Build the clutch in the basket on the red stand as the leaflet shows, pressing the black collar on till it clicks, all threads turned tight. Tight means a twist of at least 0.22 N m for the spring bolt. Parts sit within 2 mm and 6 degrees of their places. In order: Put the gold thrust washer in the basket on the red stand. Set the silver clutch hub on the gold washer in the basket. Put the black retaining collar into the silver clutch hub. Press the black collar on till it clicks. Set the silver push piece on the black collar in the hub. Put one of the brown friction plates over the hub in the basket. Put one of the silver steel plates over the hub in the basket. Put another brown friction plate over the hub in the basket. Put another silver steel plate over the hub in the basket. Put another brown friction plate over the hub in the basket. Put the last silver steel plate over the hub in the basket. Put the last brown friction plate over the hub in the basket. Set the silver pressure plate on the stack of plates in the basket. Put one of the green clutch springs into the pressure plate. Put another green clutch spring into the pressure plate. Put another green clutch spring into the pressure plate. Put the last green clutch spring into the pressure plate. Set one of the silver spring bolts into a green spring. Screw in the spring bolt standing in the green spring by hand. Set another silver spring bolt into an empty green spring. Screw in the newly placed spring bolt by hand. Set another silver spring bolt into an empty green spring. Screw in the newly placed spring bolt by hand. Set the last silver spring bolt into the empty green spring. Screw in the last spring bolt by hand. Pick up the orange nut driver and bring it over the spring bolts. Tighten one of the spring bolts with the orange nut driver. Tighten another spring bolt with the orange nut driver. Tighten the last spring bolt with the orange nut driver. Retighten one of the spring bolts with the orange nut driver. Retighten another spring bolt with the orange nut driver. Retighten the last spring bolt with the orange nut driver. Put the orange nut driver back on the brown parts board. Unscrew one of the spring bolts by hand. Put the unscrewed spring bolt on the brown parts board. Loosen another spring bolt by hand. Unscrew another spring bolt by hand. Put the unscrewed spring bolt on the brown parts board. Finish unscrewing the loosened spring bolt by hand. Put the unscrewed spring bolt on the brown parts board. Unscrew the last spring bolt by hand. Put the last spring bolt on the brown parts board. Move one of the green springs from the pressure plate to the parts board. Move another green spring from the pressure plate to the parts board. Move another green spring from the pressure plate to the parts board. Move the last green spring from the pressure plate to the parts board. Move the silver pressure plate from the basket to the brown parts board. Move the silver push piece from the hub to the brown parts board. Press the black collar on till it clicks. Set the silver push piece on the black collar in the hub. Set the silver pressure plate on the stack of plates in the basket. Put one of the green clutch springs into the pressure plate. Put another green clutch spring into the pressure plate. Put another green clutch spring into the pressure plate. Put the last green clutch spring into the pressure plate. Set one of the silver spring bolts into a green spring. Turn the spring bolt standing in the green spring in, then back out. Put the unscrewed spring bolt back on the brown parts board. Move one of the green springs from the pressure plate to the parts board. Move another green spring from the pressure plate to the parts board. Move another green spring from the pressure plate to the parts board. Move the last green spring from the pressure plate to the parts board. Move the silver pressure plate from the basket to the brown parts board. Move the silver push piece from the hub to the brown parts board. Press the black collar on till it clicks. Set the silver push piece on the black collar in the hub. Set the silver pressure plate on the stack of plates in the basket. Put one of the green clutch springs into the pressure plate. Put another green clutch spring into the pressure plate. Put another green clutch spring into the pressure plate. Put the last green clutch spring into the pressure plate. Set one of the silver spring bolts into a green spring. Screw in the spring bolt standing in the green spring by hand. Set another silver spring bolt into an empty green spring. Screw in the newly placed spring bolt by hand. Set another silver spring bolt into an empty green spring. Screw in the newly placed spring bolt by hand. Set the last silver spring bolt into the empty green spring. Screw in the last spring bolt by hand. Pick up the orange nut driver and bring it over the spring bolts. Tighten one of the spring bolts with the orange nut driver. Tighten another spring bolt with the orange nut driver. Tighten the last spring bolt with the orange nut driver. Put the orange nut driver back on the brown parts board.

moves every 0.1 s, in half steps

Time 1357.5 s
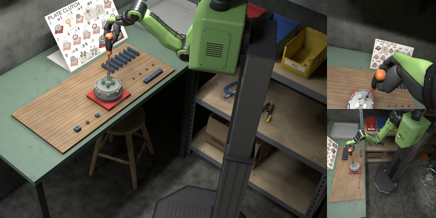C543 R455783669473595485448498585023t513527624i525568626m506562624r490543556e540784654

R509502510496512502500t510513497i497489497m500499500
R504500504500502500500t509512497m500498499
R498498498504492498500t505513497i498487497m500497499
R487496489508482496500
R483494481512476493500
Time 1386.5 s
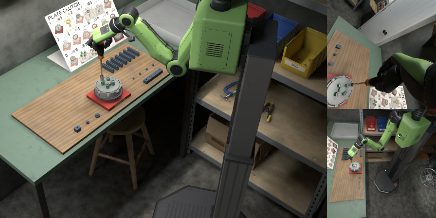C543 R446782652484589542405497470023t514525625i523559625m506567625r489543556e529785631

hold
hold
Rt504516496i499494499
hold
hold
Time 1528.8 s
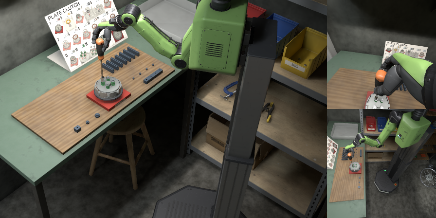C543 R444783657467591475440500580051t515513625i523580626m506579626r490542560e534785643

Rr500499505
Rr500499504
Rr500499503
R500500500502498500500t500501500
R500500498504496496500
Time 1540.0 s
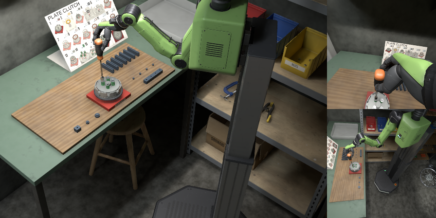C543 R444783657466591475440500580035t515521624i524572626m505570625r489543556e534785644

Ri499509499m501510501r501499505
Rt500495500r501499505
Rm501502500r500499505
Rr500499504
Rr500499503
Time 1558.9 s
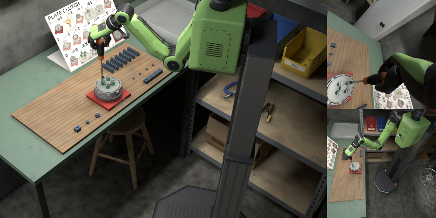C543 R444783657493592538402500482024t515524624i523566626m506560625r490543556e526784636

hold
hold
hold
R498498496
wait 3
R500498498496504500500
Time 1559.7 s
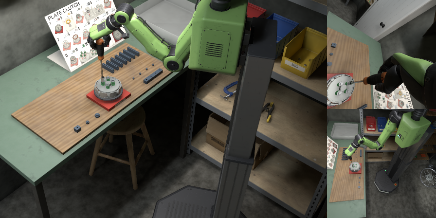C543 R444783657493592538402500482024t515524624i523566626m506560625r490543556e525783636

R500498498492508498500
R498500498488514499500
R498500500486518499500
R498498500484520499500t504527492i498483494m500491497
R498498500484520499500t505530490i498481493m500489496
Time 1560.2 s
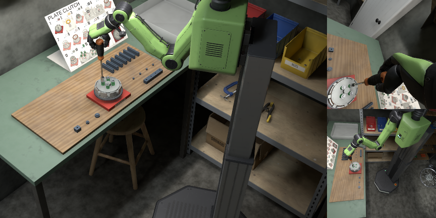C543 R444783657498596529400500495024t513524624i524565626m506560625r490543556e523782638

R500500500484522499500t506533488i497480492m500488495
R500500500484522501500
R500500500486522501500i496480492
R500500500486520501500t509532488
R500500500490516501500
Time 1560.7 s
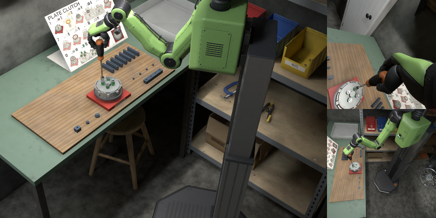C543 R444783656502599516401500513023t511525624i523565625m506560624r490543556e522781639

R500500500492512500500
R500500500494510500500
R500500498494508500500
R500500498494508500500t511533488
R500502498494508502500
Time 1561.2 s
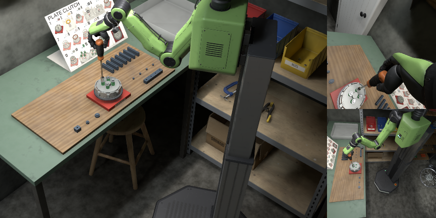C543 R444783656503599511402500521023t511525624i523565625m506560624r490543556e522781640

R500502500496508502500
R500502500494508500500
R500502500494508500500
R500502498494508500500t512533488i497479492
R500502498494508500500
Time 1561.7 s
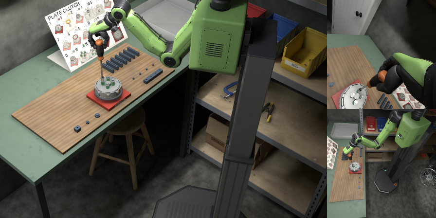C543 R444783657502600507404500527023t511525624i523565625m506560624r490543556e522781640

R500500500494510502500
R500502500492514502500t513533488
R500502500488518505500
R500502500490518503500
R500502500492514502500t514533487
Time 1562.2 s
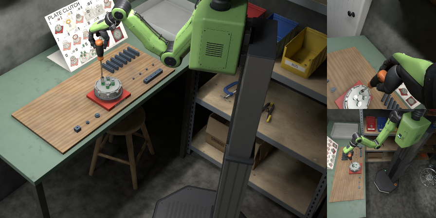C543 R444783656500600500407500537023t511525624i524565625m506560624r490543556e523781641

R500502500494510502500
R500502500494510502500
R500502500494510502500t515533487
R500502500494508502500
R500500502496508502500
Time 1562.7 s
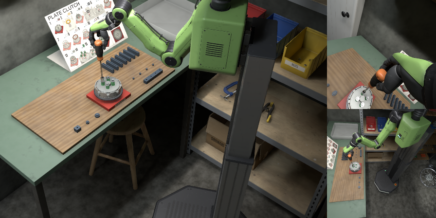C543 R444784656498600496410500544018t517528623i523565626m506557624r490543556e523782641

R500500502496508502500t509532488i497474490m499489497
R500500502496508502500t507530488i497471489m500498501
R502500500494508502500
R502500500494508502500m500502501
R500500502494510502500t497516493i502490497m499492496
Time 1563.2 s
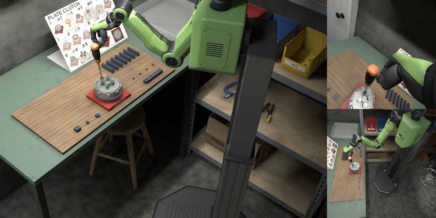C543 R444784656495600492413500550000t523545619i518552622m506549622r490543556e524782642

R500500502492514504500t496516493i503490497m499491495
R500500502492514504500t492492506i505504503m501502504r500497510
Rt494492505i503499501m502507506
Rt495495504i501497500
Rt498502501i500496500
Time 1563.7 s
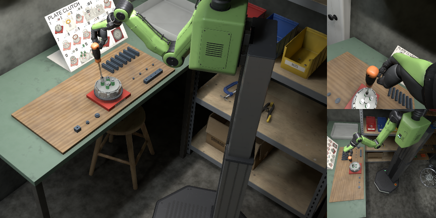C543 R444784657492599488418500557000t516540624i524554625m506550625r490540565e525782642

Ri500496500
Rt500508497i499497499m500496498
Rt501512495i498494498m499494497r500500497
Rt500503498i499499499m500498499
Rt500502500r500500497
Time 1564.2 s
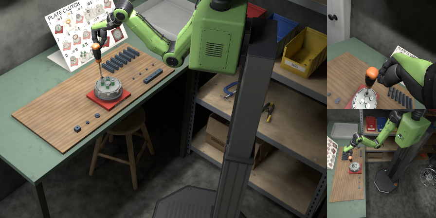C543 R444784657492599488418500557000t516543623i523552625m506549625r490540564e525782642

Rr500500497
Ri500499500
Rr500501498
Rt500500499i500501500m500501500r500501500
Rt499488501i501512502m501514502r500500502
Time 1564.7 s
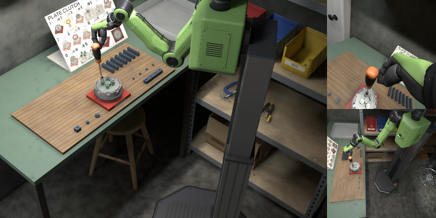C543 R444784657492599488418500557000t516541624i523553625m507551625r490541561e525782642

Rt499475501i501522501m501524501r500499505
Rt499472500i500526500m499525500r500499505
Rm499519499
hold
hold
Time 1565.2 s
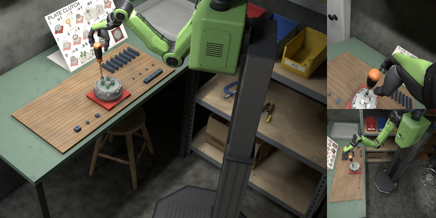C543 R444784657492599488418500557053t515513624i524581626m506581625r490540566e525782642

Ri500501500
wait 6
R500500496500498500500t501504500i500498500m500498500
R499500490502494500500t501514499i500493499m500493499r500500498
R497500484502490498500t500505500i500498500m500498500r500501500
R497500480504486498500t501515498i499492499m500492498r500500498
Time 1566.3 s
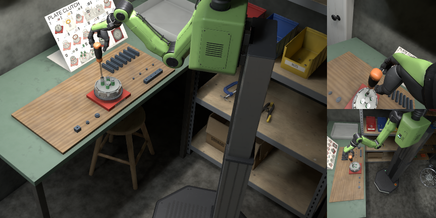C543 R444784655493599488415500553041t515521624i524577625m506577625r490540565e525782641

R497500480504484498500t500494500i500502500m500502500r500500501
R499502480504486498500t500494501
R499500484504488498500m500504501
R499500488502492500500
R500500492502496500500t500499500
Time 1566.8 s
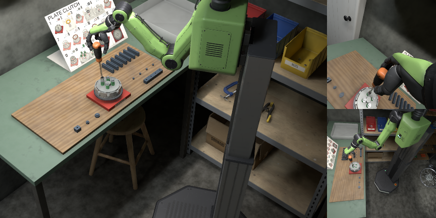C543 R443784651496600491410500543048t515516625i524578625m506578625r490540566e523782637

R500500496500498500500
hold
hold
Rt500505500i500495500m500495500
hold
Rt500505500m500495500
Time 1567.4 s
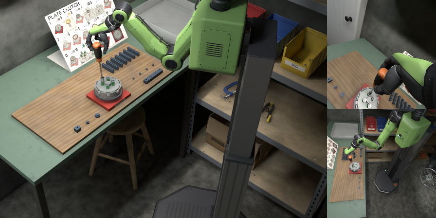C543 R443784650496600491410500543041t515519625i524575625m506575625r490540566e523782637

Rt500504500i500496500m500495500
Rt500504500i500496500m500495500
Rt500504500i500496500m500495500
Rt500505500i500496500m500495500
Rt500505500i500496500m500495500
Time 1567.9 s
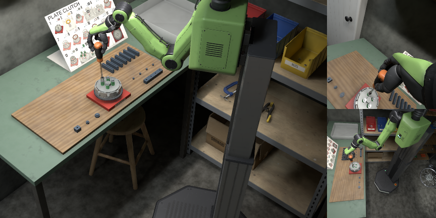C543 R443784650496600491410500543029t515525625i524569625m506568625r490540566e523782637

Rt500505500i500496500m500495500
Rt499500500i500496500m500501500
Ri500496500
Rt500508498i500498499m500496498
Rt502522494i499493498m499489497r500500498
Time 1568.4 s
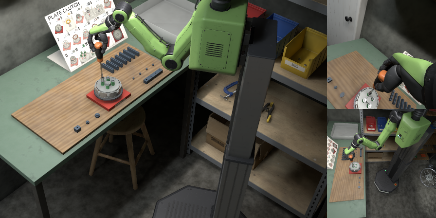C543 R443784650496600491410500543026t515525625i524565625m507567625r490540566e523782637

Rt502523493m499489496r500500497
R500500504502500500500t502524492i498490497m499488496
R503500510504500498500t502524492i498489497m500487495r500500497
R503500518504500498500t503524492m500486495r500500497
R503500522506500498500t503525492
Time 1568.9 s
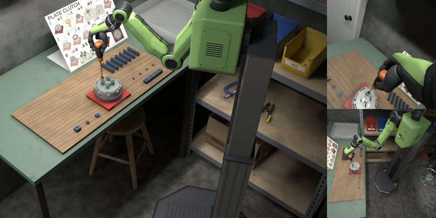C543 R444784652497600493410500543022t515528624i523565625m506566625r490540561e523782638

R503498524506500496500i499489496r500500497
R503498522506500496500
R503500516
Rm499486494r500501498
R502500504502500500500
